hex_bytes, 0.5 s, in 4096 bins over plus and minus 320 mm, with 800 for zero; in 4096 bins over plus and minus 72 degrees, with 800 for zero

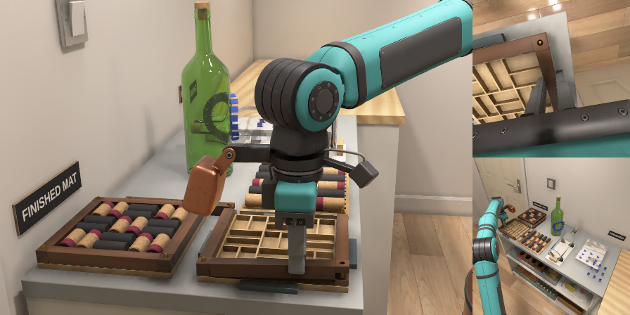R 71 364 652, 0 100 0, -18 0 -98, 17. Camera 405, -1 32 95, 100 3 0

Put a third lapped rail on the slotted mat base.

7F27F77FB8008007FFFFF
